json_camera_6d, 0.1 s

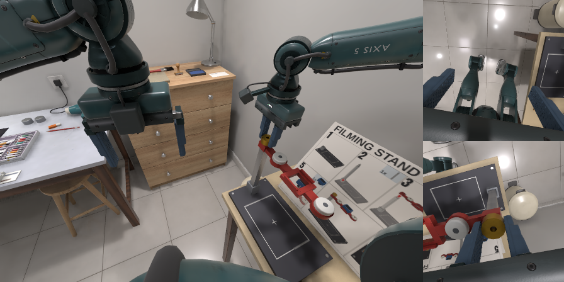R 156 -7 456, -1 75 66, -38 -61 69, 31. L -115 23 302, 0 77 64, 98 -14 17, 110. Base. Camera 1337, 0 -77 -64
{"right": {"position": [0.156, -0.007, 0.456], "rotation": [-0.927, 0.242, -0.288, -0.376, -0.614, 0.694], "gripper": 0.031}, "left": {"position": [-0.115, 0.023, 0.302], "rotation": [-0.222, -0.625, 0.748, 0.975, -0.142, 0.170], "gripper": 0.110}, "base": [0.000, 0.000, 0.000]}

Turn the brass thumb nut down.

{"right": {"position": [0.156, -0.008, 0.457], "rotation": [-0.997, -0.068, 0.043, 0.078, -0.662, 0.746], "gripper": 0.000}, "left": {"position": [-0.115, 0.022, 0.302], "rotation": [-0.222, -0.625, 0.748, 0.975, -0.142, 0.170], "gripper": 0.110}, "base": [0.000, 0.000, 0.000]}
